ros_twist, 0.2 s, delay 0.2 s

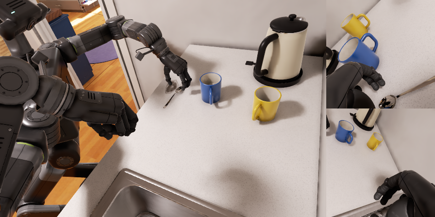R 260 -390 248, 0 0 -100, 100 0 0, 24, tips 15 27 124, 24 66 126, 6 66 125, -9 40 66, -21 39 59. L 503 -47 43, -1 2 -100, -63 78 2, 51, tips 15 -13 124, 23 -79 126, 6 -80 126, -10 -40 66, -21 -39 60. Camera 322 -730 595, 11 72 -69, 94 -30 -16

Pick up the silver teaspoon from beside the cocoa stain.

right_twist: {linear: {x: 0.000, y: 0.000, z: 0.000}, angular: {x: 0.00, y: 0.00, z: 0.00}}
right_gripper: {position: 0.024}
right_thumb: {thumb_x: 0.000, thumb_y: 0.000, thumb_z: 0.000}
right_index: {index_x: 0.000, index_y: 0.000, index_z: 0.000}
right_middle: {middle_x: 0.000, middle_y: 0.000, middle_z: 0.000}
right_ring: {ring_x: 0.000, ring_y: 0.000, ring_z: 0.000}
right_little: {little_x: 0.000, little_y: 0.000, little_z: 0.000}
left_twist: {linear: {x: 0.000, y: 0.000, z: 0.000}, angular: {x: 0.00, y: 0.00, z: 0.00}}
left_gripper: {position: 0.048}
left_thumb: {thumb_x: 0.000, thumb_y: 0.041, thumb_z: 0.005}
left_index: {index_x: 0.000, index_y: -0.018, index_z: 0.005}
left_middle: {middle_x: 0.000, middle_y: -0.027, middle_z: 0.004}
left_ring: {ring_x: 0.000, ring_y: 0.004, ring_z: 0.013}
left_little: {little_x: 0.005, little_y: 0.000, little_z: 0.010}
